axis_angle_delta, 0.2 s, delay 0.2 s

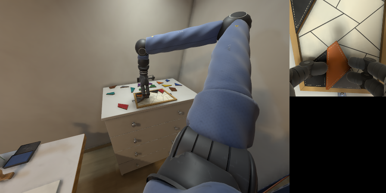R 533 -591 28, -2 1 -100, -78 62 2, 37, tips 0 -31 159, 15 29 160, -15 29 160. Base. Head -51 32. Camera 110 -78 433, 53 -66 -53, -78 -63 0

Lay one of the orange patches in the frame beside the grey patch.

position: 0.0 0.0 -0.2; rotation: 0.86 -0.39 0.33 0.2; gripper: 2.2; thumb: 0.0 0.5 -0.2; index: 0.0 -0.3 -0.1; middle: 0.0 -0.4 -0.1
base: 0.0 0.0 0.0
